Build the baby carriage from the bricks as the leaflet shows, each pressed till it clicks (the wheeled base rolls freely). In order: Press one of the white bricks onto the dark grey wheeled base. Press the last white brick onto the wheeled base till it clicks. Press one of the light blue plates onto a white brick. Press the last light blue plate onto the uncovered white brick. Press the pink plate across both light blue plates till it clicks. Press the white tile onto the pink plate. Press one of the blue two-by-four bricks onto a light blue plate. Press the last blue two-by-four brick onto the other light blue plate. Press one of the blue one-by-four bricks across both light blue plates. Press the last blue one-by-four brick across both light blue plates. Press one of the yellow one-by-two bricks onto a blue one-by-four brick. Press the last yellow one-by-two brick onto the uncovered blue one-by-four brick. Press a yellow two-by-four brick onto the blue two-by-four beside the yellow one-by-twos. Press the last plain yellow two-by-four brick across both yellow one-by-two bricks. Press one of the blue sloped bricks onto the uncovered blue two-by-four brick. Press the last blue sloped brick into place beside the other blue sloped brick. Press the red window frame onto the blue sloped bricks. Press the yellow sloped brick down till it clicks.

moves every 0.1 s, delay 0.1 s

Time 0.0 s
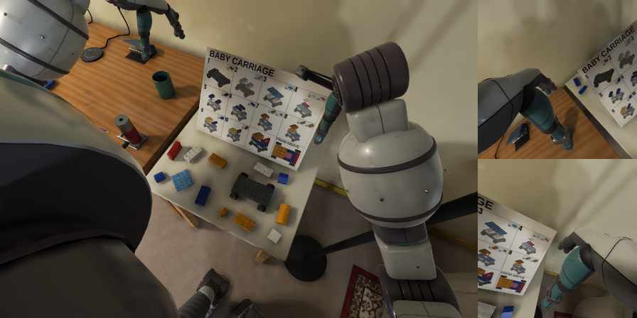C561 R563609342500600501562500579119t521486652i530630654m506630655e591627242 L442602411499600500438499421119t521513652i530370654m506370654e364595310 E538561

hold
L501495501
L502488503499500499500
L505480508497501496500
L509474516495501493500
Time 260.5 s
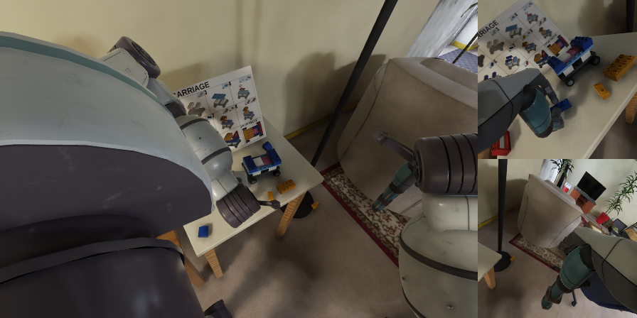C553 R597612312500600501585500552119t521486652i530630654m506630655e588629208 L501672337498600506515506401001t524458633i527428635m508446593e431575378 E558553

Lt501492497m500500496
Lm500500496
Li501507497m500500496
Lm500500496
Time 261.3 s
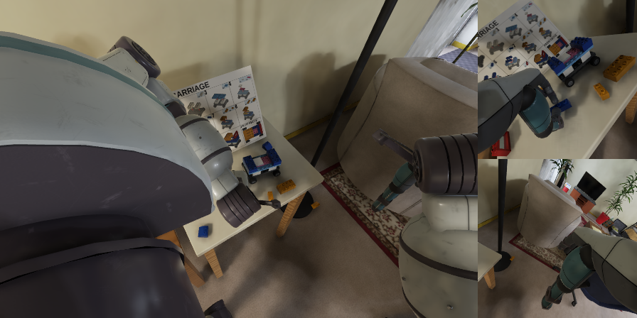C553 R597612312500600501585500552119t521486652i530630654m506630655e588629208 L501672337498600506515506401001t524458633i527428635m509446583e431574379 E558553

L516484507500498500500
L521481507500497500500
L526477507500497500500m500499498
L530474507500497500500
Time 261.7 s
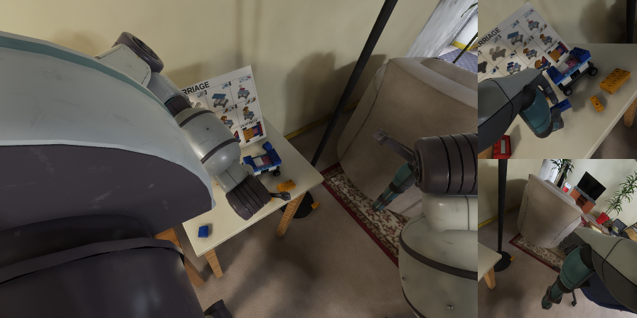C553 R597612312500600501585500552119t521486652i530630654m506630655e588629208 L507665340499600506519506402001t524458633i527428635m509445580e435573380 E558553

L530470509500496500500
L529468513500495500500e518492507
L524468521499496500500
L518469530500496500500
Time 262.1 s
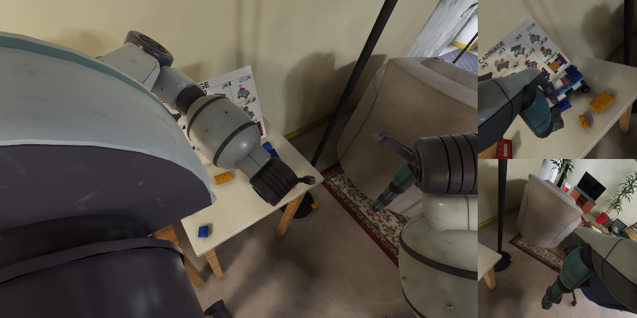C553 R597612312500600501585500552119t521486652i530630654m506630655e588629208 L519653344498600506524506403002t524458633i527428635m509445578e442572382 E558553

L508475537500496500500
L500486539500496499500
L494497538500496499500
L491507533500496500500
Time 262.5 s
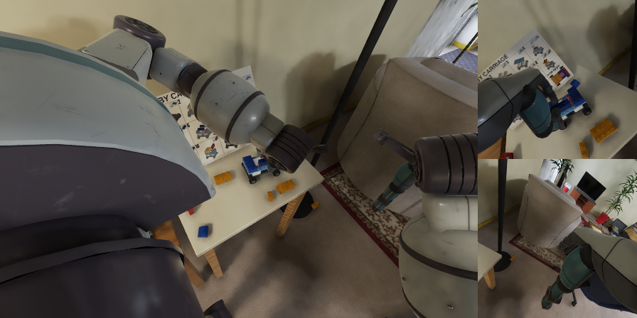C553 R597612312500600501585500552119t521486652i530630654m506630655e588629208 L524643358498600505530505405002t524458633i527428635m509445578e438563383 E558553

L489513527500497500500
L490514521500498499500
L492512515
L494508510501499500500
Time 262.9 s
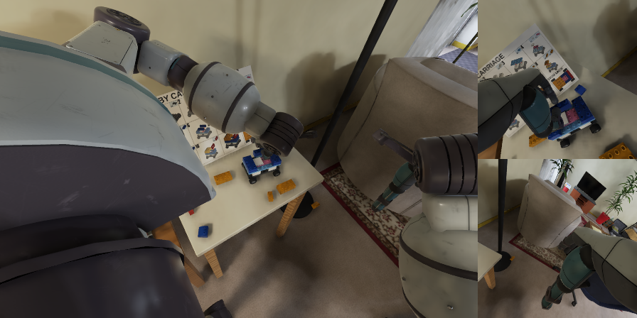C553 R597612312500600501585500552119t521486652i530630654m506630655e588629208 L520647370498600504534504406002t524458633i527428635m509445578e430559382 E558553

L496505505
hold
hold
hold
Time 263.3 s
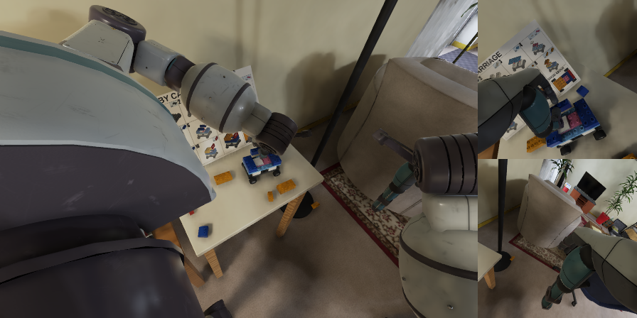C553 R597612312500600501585500552119t521486652i530630654m506630655e588629208 L518650373498600505535505406002t524458633i527428635m509445578e429559382 E558553

L502501501498499504500e509499503
L503503501496499507500
L503505501497499506500
L501507500
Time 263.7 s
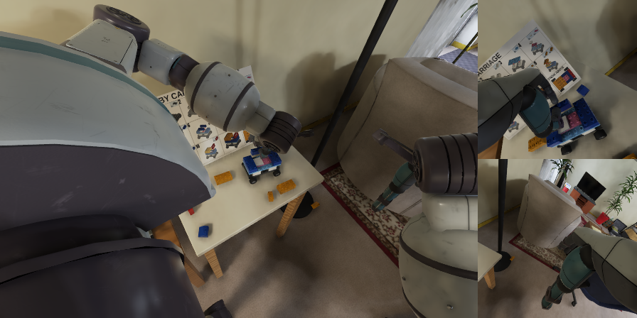C553 R597612312500600501585499552119t521486652i530630654m506630655e589629208 L519650373494600502536504407002t524458633i527428635m509445578e432559383 E558553

L500506500
L499504500
L500502500
L502501500
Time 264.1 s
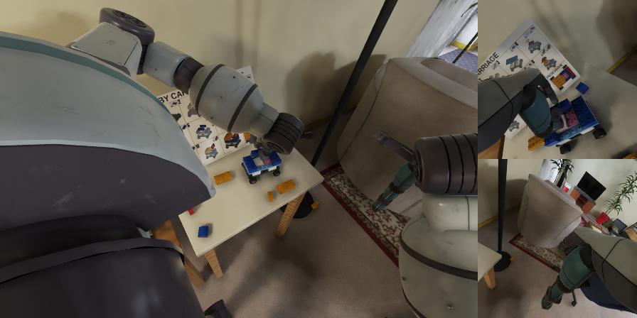C553 R597612312500600501585500552119t521486652i530630654m506630655e589629208 L519653373491600501536504407002t524458633i527428635m509445578e433560383 E558553

L503500501
L502500501
L501501501
L500502500
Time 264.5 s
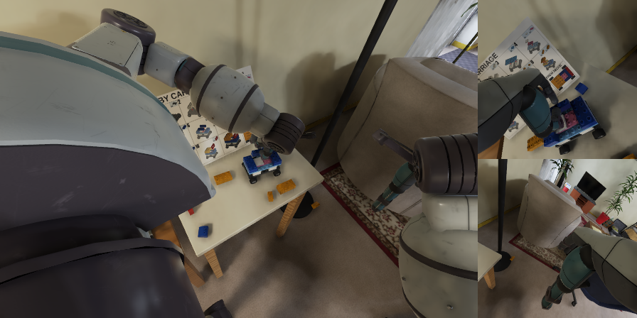C553 R597612312500600501585500552119t521486652i530630654m506630655e588629208 L519653373491600501536504407002t524458633i527428635m509445578e434561383 E558553

L500503500
L500504500
L499504500501500497500
L499504499502500495500
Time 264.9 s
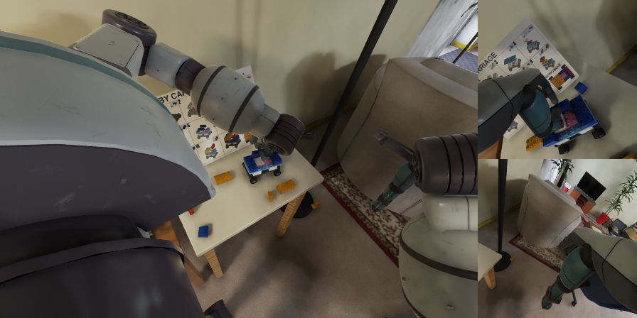C553 R597612312500600501585500552119t521486652i530630654m506630655e588629208 L520654373491600501536504407002t524458633i527428635m509445578e434561383 E558553

L498504499502500494500
L498504499502500495500
L499503500501500497500
L500501500
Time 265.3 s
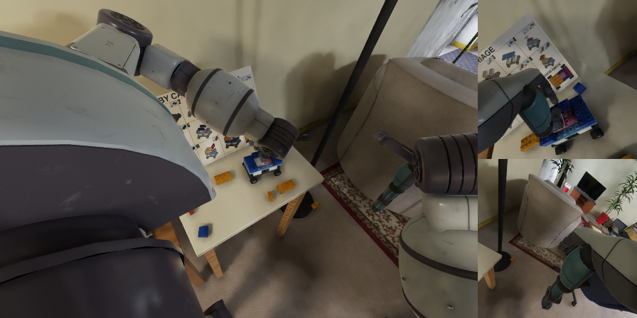C553 R597612312500600501585500552119t521486652i530630654m506630655e589629208 L519656373498600504536504407002t524458633i527428635m509445578e431561382 E558553

hold
hold
hold
hold
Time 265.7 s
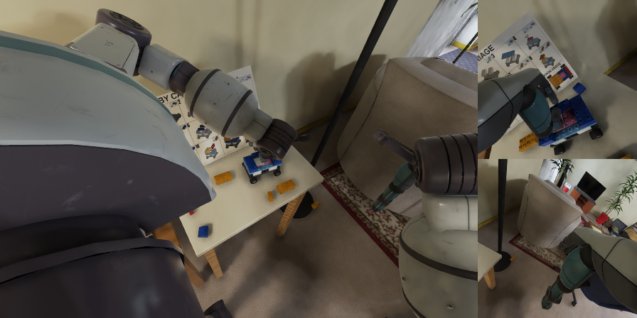C553 R597612312500600501585500552119t521486652i530630654m506630655e588629208 L519656373499600504536504407002t524458633i527428635m509445578e431561382 E558553

L500501499
L500502499501501499500
L500502499
L500502500
L500502499
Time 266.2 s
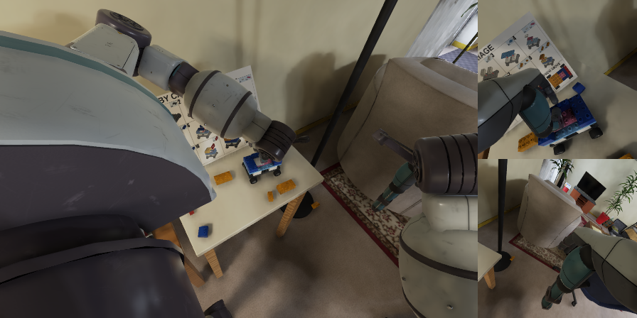C553 R597612312500600501585500552119t521486652i530630654m506630655e588629208 L519657373500600505535505407002t524458633i527428635m509445578e431561382 E558553

hold
L500502499
hold
L500505500
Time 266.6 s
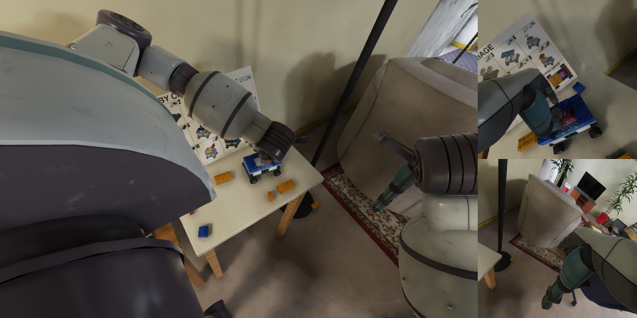C553 R597612312500600501585500552119t521486652i530630654m506630655e588629208 L519657372500600505535505407002t524458633i527428635m509445578e431561382 E558553

L500507500
L500509500
L500510500
L500511500
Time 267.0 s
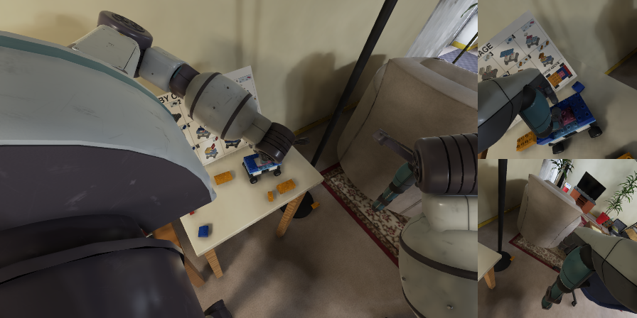C553 R597612312500600501585500552119t521486652i530630654m506630655e589629208 L520658373500600505536505407002t524458633i527428635m509445578e431562382 E558553

L499512500
hold
hold
hold
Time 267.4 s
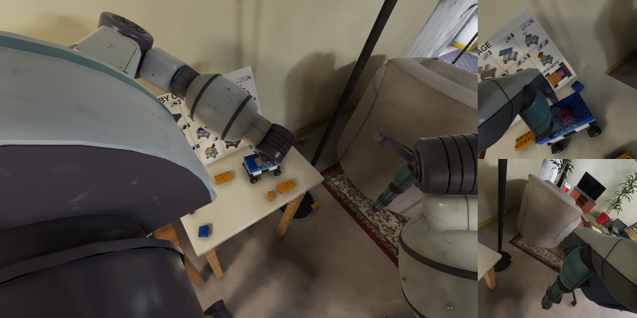C553 R597612312500600501585500552119t521486652i530630654m506630655e589630209 L520659373501600505536504407002t524458631i527427635m509445578e432563383 E558553

L499508501
L499506501
L499503501
L499502501
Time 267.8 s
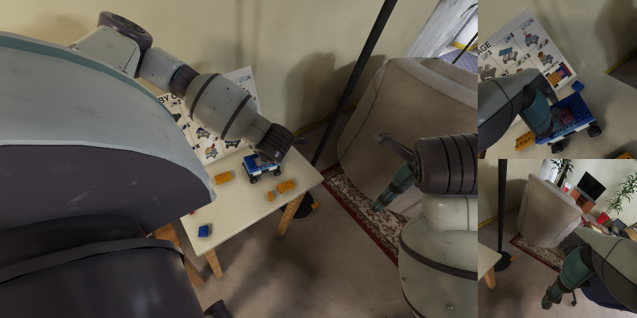C553 R597612312500600501585500552119t521486652i530630654m506630655e588629209 L520659373501600505536504407002t524458631i527427635m509445578e431562382 E558553

L500502500
L500502500
hold
hold
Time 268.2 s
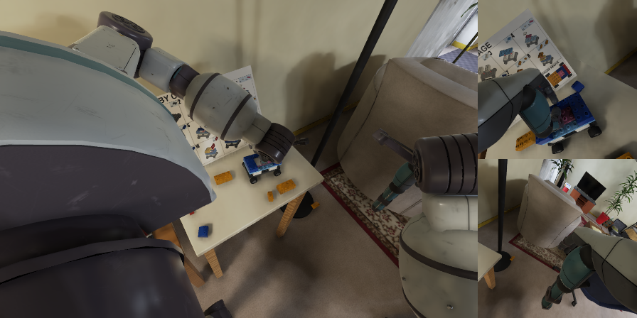C553 R597612312500600501585500552119t521486652i530630654m506630655e588629208 L520659372501600505536504407001t524458632i527427636m509445578e431562382 E558553

Lt501496499i501504498
Lt500500499i500501500
Lt500501500i500499500
Lt500501500
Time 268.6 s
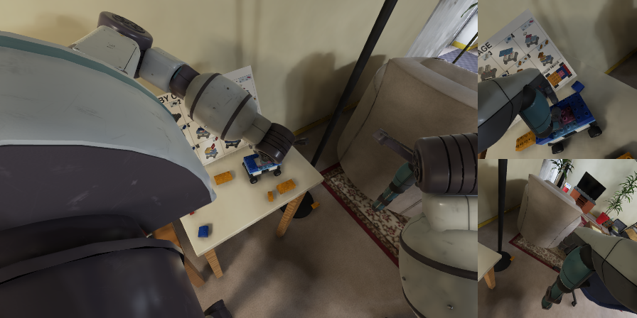C553 R597612312500600501585500552119t521486652i530630654m506630655e589629208 L520659373501600505536504407002t524458632i527427636m509445578e431562382 E558553

Lt500501500i500498500
Lt500502501
Lt500505501i499496500
hold
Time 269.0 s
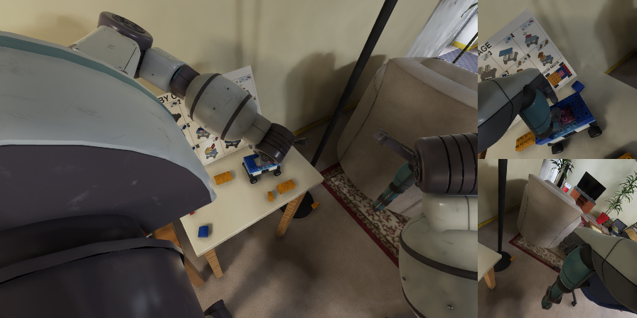C553 R597612312500600501585500552119t521486652i530630654m506630655e588629208 L519659373500600505536504407004t524459632i527425636m509445578e431562382 E558553

Lt500506501i500498500
hold
L500500500
L500497500
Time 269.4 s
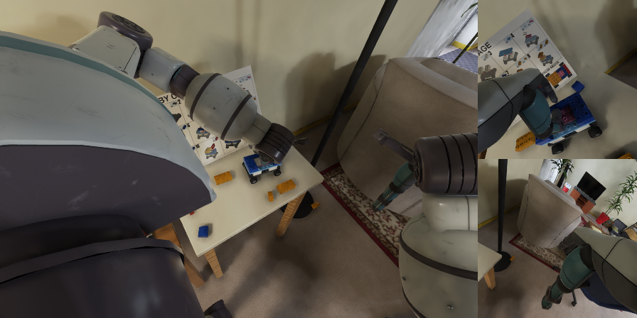C553 R597612312500600501585500552119t521486652i530630654m506630655e589629208 L519659373500600505536504407009t524463631i526422636m509445578e431562382 E558553

L500494499
L500491499t500499501i500499500m500501504
L499491500t500497501m500502508
L500492500m500502509
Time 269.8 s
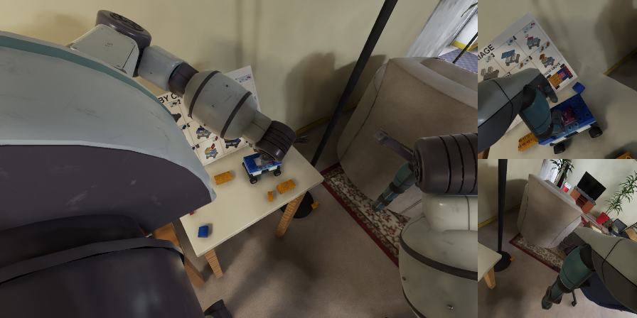C553 R597612312500600501585500552119t521486652i530630654m506630655e588629208 L519656372500600505535505407010t524465633i526422636m509446581e431561382 E558553

L500495500m500500508
Lm500499506
Lm500499504
hold
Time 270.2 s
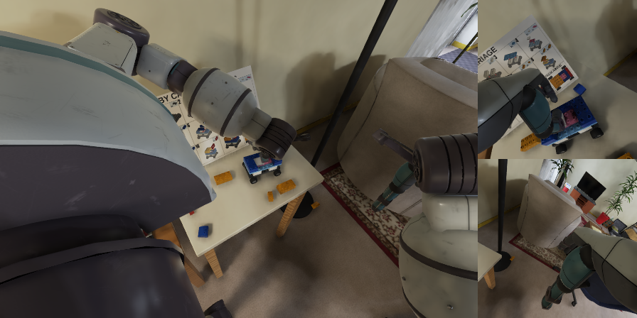C553 R597612312500600501585500552119t521486652i530630654m506630655e588629208 L519654372500600505535505407008t524462633i526421636m509446591e430561382 E558553

Lm500500501
L500495501t500501500i499499500m500500501
L500487501
L498476504
L494466508500501500500
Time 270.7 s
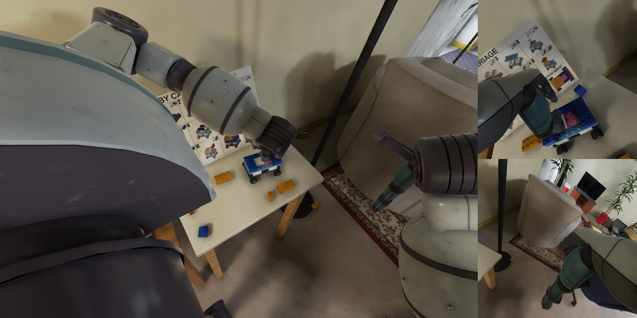C553 R597612312500600501585500552119t521486652i530630654m506630655e588629208 L519652373500600505535505407009t524463633i526421636m509446593e429560382 E558553

L490459514500501499500
L487456519500502498500
L485457525
L482459529499503499500
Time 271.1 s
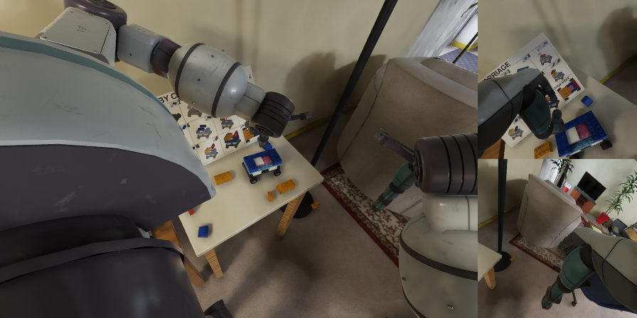C553 R597612312500600501585500552119t521486652i530630654m506630655e588629208 L516636378502600505534504406009t524463633i526420636m509446593e420550380 E558553

L481461531499503499500
L479463533500503498500
L477467535i500500499
L476469537500502498500e464478477
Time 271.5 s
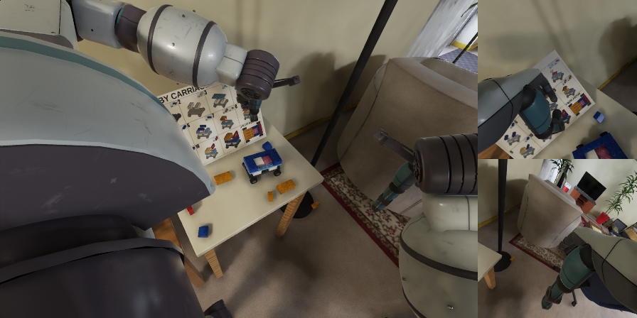C553 R597612312500600501585500552119t521486652i530630654m506630655e588629208 L508619391504600504530503405009t524463633i526420636m509446593e404536374 E558553

L475472539500503498500
L474475540
L472478541501502499500
L472483541501502498500
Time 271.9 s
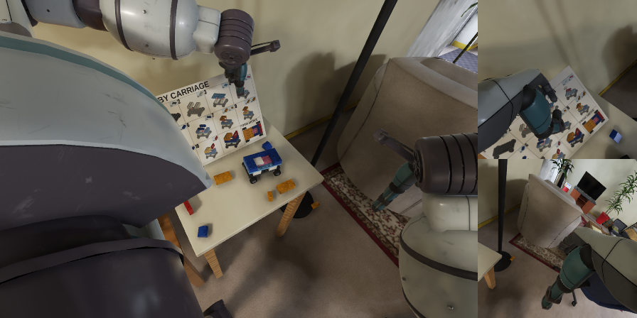C553 R597612312500600501585500552119t521486652i530630654m506630655e588629208 L498607407506600504527502404010t524463633i526420635m509446593e390527364 E558553

L471487542500503498500e478489480
L470492543500503498500e482492483
L468498543500502498500e485493485
L467505542501502498500e489494488
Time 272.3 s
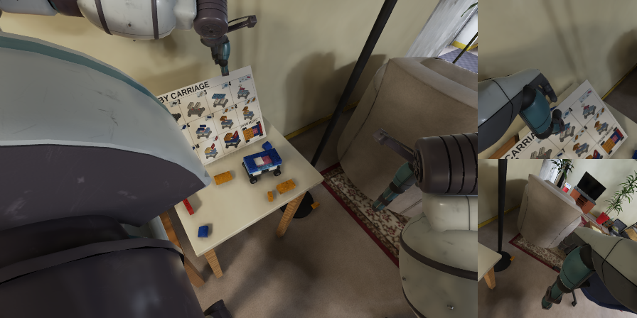C553 R597612312500600501585500552119t521486652i530630654m506630655e588629208 L486601424508600503523501403010t524463633i526420635m509446593e382523357 E558553

L469513540501502498500
L469519539501502498500
L470528535500502499500
L472534531500502498500
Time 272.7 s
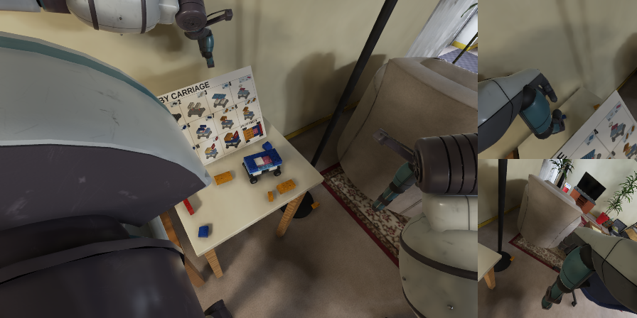C553 R597612312500600501585500552119t521486652i530630654m506630655e589629208 L473606441511599503520500402010t524463633i526420635m509446593e379521353 E558553

L475539526501502498500
L477544521501503498500e505507506
L480548516e507509508
L482550513500502498500e509511510
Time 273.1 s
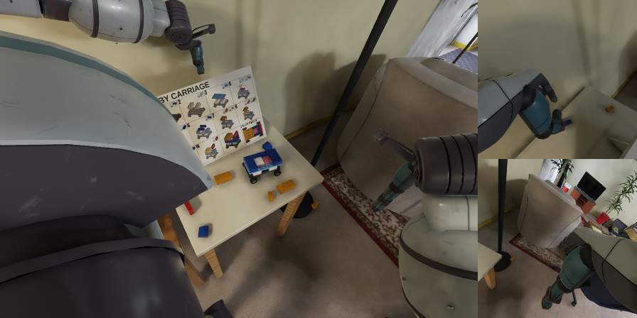C553 R597612312500600501585500552119t521486652i530630654m506630655e588629208 L462621453513599502517500401010t524463633i526420635m509446593e380521354 E558553

L485552510500502498500
L487553507500503499500
L488554504501502499500
L490554501501502499500
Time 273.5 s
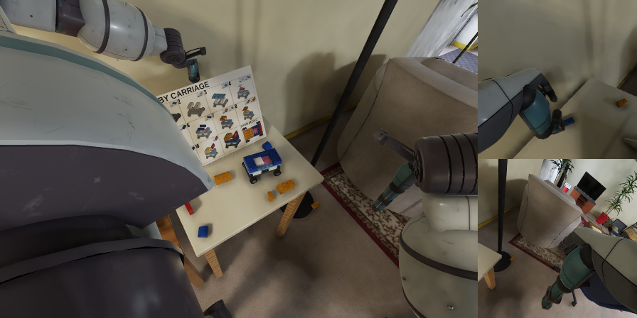C553 R597612312500600501585500552119t521486652i530630654m506630655e588629208 L455641457516599501513499401010t524463633i526420635m509446593e384525359 E558553

L492548500502501500500
L494539498503500501500
L496529498504500502500
L498521499503499503500
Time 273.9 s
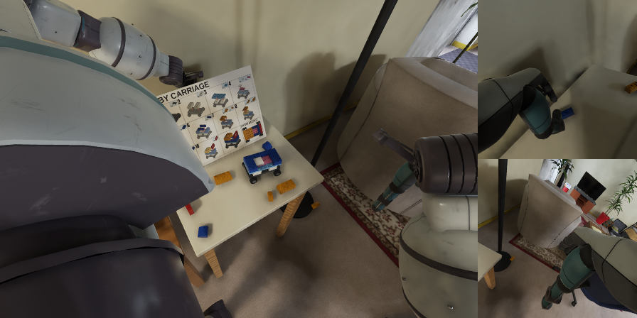C553 R597612312500600501585500552119t521486652i530630654m506630655e588629208 L451661458516599503511501401010t524463633i526420635m509446593e390531364 E558553

L499513500502499502500
L500506500
L499501500501500501500
hold
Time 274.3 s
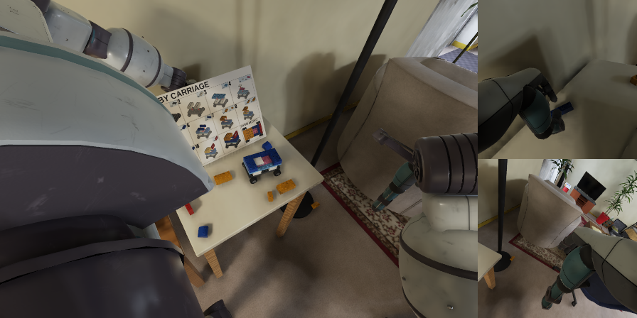C553 R597612312500600501585500552119t521486652i530630654m506630655e588629208 L450667458514599506512504401010t524463633i526420635m509446593e393534366 E558553

L500500500
hold
L501501501
L501503501501499501500
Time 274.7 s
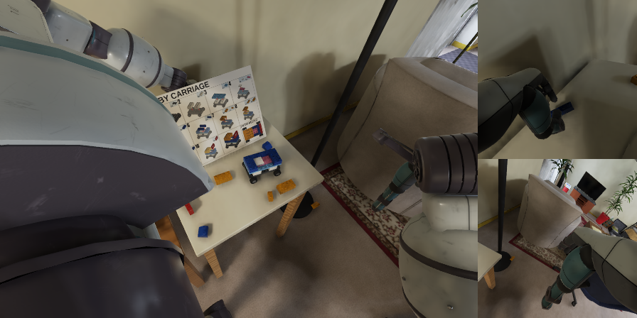C553 R597612312500600501585500552119t521486652i530630654m506630655e588629208 L450667458513599507512505401010t524463633i526420635m509446593e393534367 E558553

L502506500501498501500
L502510500
L501511500
L500509500
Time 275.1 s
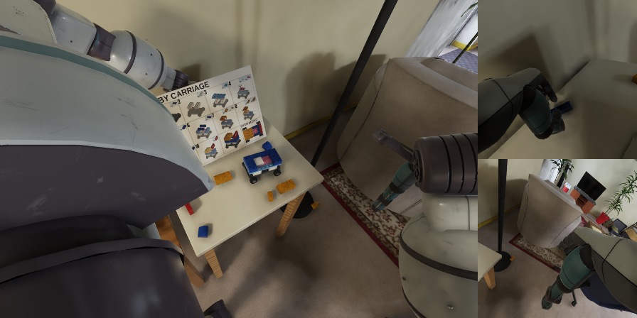C553 R597612312500600501585500552119t521486652i530630654m506630655e588629208 L451669458512599508514506401010t524463633i526420635m509446593e395536368 E558553

L499505500
L499502500
hold
hold
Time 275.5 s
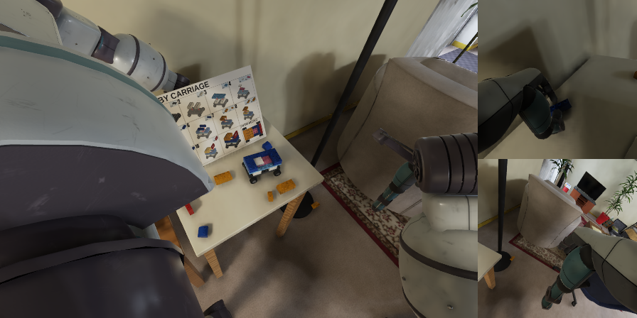C553 R597612312500600501585500552119t521486652i530630654m506630655e588629208 L451672458512599508513506401010t524463633i526420635m509446593e396537369 E558553

Lt500497500i500503500
Lt500495500i500505500
hold
Lt500497500i500505500
Lt500498500i500505500
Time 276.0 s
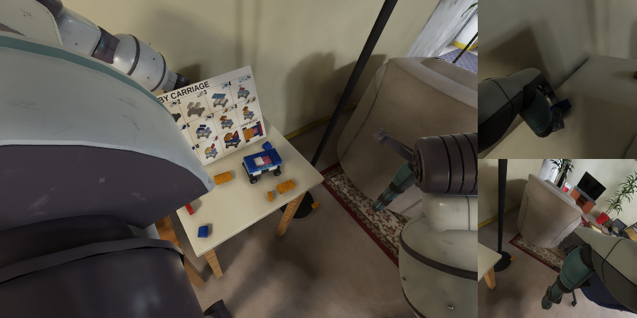C553 R597612312500600501585500552119t521486652i530630654m506630655e588629208 L451672458512599508513506401003t524459633i527425635m509446593e396537369 E558553

Lt500498500i500505500
Lt500501499i500501499
Lt501498498i501503498m500500498
Lm500500496
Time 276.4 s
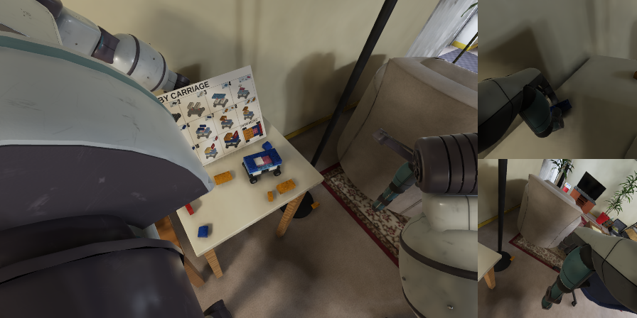C553 R597612312500600501585500552119t521486652i530630654m506630655e588629208 L451672458512599508513506401001t524459633i527428635m509446593e396537369 E558553

Lt501496499i501503499
Lt500495499i500504499m500500496
Lt500495498i500504498m500500496
Lt500494498i500505498m500500496
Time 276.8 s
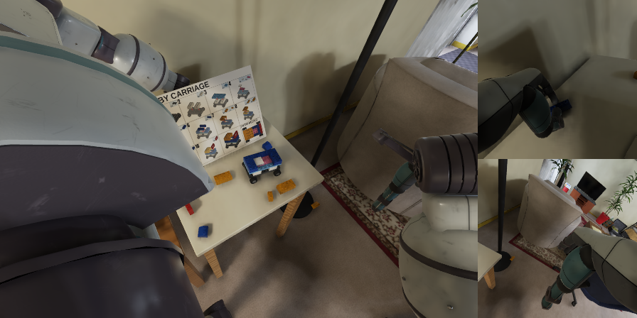C553 R597612312500600501585500552119t521486652i530630654m506630655e588629208 L451672458512599508513506401001t524458633i527428635m509446588e396537369 E558553

L500496500t501493497i501506497m500500496
L500486500500501500500
L499474499500505500500t501492497i501507497m500500496
L498464497500510500500e477485483
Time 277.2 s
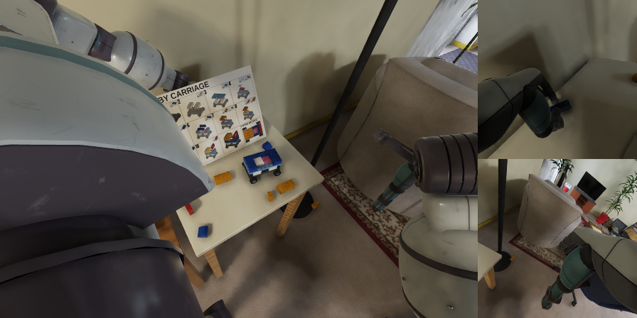C553 R597612312500600501585500552119t521486652i530630654m506630655e588629208 L451668458512599508512506401001t524458633i527428636m509446583e394535367 E558553

L497461496500515500500
L497463495500518500500m500499498
L495468493499520500500
L496468492499520499500
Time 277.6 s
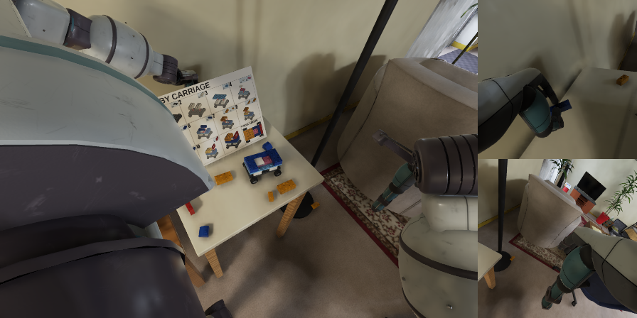C553 R597613312500600501585500552119t521486652i530630654m506630655e589630208 L450654456512599505490506401001t524458634i527428636m509445580e386529361 E558553

L496472493500518499500
L498480494500513499500
L498487495500509500500
L498489495499508500500
